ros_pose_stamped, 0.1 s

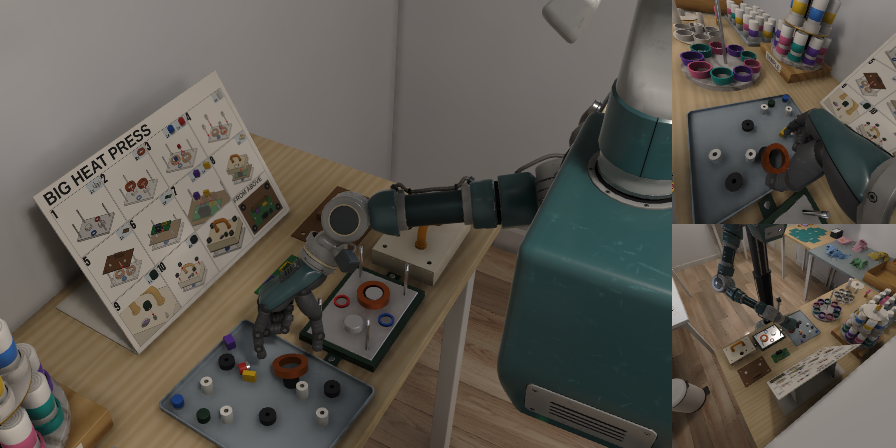R 472 -130 62, -21 29 -93, 79 61 0, 47, tips 15 5 125, 15 89 126, 6 44 74, -9 40 66, -22 39 59. Base. Camera 27 541 1024, 35 -66 -66, -88 -47 -1
pose: {position: {x: 0.4715, y: -0.1295, z: 0.0617}, orientation: {x: -0.435, y: -0.882, z: -0.082, w: 0.161}}
gripper: {position: 0.0466}
thumb: {thumb_x: 0.0149, thumb_y: 0.0046, thumb_z: 0.1245}
index: {index_x: 0.0150, index_y: 0.0888, index_z: 0.1255}
middle: {middle_x: 0.0063, middle_y: 0.0435, middle_z: 0.0742}
ring: {ring_x: -0.0095, ring_y: 0.0403, ring_z: 0.0656}
little: {little_x: -0.0216, little_y: 0.0387, little_z: 0.0593}
base: {forward: 0.0000, left: 0.0000, turn_left: 0.000}

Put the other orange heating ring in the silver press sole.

pose: {position: {x: 0.4719, y: -0.1294, z: 0.0600}, orientation: {x: -0.433, y: -0.883, z: -0.082, w: 0.162}}
gripper: {position: 0.0460}
thumb: {thumb_x: 0.0149, thumb_y: 0.0047, thumb_z: 0.1245}
index: {index_x: 0.0151, index_y: 0.0890, index_z: 0.1255}
middle: {middle_x: 0.0063, middle_y: 0.0436, middle_z: 0.0743}
ring: {ring_x: -0.0095, ring_y: 0.0403, ring_z: 0.0650}
little: {little_x: -0.0215, little_y: 0.0386, little_z: 0.0592}
base: {forward: 0.0001, left: -0.0001, turn_left: 0.000}
